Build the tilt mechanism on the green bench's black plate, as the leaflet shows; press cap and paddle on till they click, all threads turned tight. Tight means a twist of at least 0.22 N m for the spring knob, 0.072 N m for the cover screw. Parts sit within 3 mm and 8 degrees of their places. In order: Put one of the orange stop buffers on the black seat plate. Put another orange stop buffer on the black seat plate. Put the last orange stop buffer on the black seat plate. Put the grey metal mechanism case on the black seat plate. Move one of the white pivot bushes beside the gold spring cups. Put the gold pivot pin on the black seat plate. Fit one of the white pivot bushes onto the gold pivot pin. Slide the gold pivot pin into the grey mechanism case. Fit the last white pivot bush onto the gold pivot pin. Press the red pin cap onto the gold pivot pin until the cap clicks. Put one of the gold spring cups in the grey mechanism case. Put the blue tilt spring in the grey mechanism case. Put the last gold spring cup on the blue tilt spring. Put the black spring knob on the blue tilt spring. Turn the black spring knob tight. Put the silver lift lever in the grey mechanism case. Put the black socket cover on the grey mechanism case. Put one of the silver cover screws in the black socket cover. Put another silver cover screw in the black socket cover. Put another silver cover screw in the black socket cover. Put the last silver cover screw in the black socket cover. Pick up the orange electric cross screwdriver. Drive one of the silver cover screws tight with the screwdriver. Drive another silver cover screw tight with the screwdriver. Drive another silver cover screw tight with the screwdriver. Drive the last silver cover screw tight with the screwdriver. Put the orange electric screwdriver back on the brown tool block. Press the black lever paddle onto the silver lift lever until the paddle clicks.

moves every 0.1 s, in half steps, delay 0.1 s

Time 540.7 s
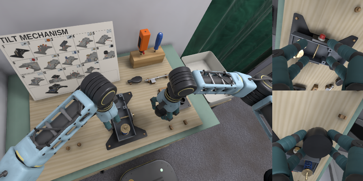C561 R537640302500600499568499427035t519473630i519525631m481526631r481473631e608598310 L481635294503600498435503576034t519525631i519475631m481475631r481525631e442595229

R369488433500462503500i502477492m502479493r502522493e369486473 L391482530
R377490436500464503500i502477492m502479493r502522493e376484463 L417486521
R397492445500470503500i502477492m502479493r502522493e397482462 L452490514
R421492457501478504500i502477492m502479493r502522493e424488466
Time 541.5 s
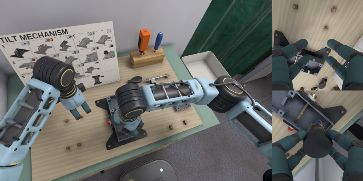C561 R506637286500600500587500451035t519473630i519525631m481526631r481473631e580594301 L461632299502600499435502576034t519525631i519475631m481475631r481525631e441593227

Ri502477492m502479493r502522493
Ri502477492m502479493r502522493
Ri502477492m502479493r502522493
Ri502477492m502479493r502522493
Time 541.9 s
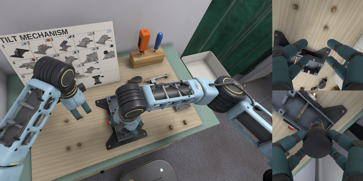C561 R506637286499600499587500451035t519473630i519525631m481526631r481473631e580594301 L461632299502600499435502576034t519525631i519475631m481475631r481525631e441593227

R504498501i502477492m502479493r502522493 L504498499
Ri502477492m502479493r502522493 L506498500
R504498501i502477492m502479493r502522493
Ri502477492m502479493r502522493
Ri502477492m502479493r502522493
